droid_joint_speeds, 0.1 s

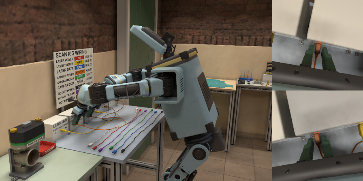R joints 106 -3 -99 61 -116 70 -108, 620 59 880, 42 0 -91, 0 -100 0, 22. L joints 107 40 -100 91 -117 62 -120, 621 226 880, 42 0 -91, 0 -100 0, 22. Torso joints 440. Base. Camera -290 1531 1454, 35 -91 -23, -93 -36 1

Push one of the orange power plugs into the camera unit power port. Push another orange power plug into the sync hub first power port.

[0.04, 0.02, 0.01, 0.08, -0.01, 0.07, 0.12, 0.76, 0.03, 0.01, 0.02, 0.04, -0.01, 0.07, 0.10, 0.80, 0.000, 0.000, 0.000, 0.00]
